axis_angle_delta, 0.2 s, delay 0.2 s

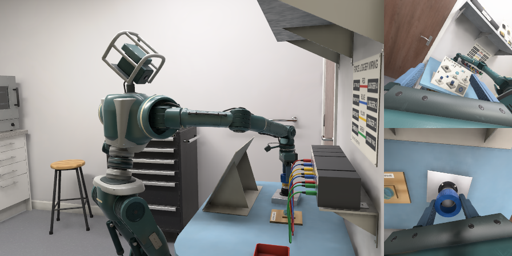R 559 -452 106, 0 0 -100, 64 76 0, 53. L 406 259 392, 46 -89 -7, -81 -45 36, 110. Base. Camera -671 -1395 528, 59 80 -12, 80 -60 -3

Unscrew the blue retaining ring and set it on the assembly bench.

right position: 0.0 0.0 3.0; rotation: 0.52 0.25 -0.82 0.1; gripper: 4.4
left position: 0.0 0.0 0.0
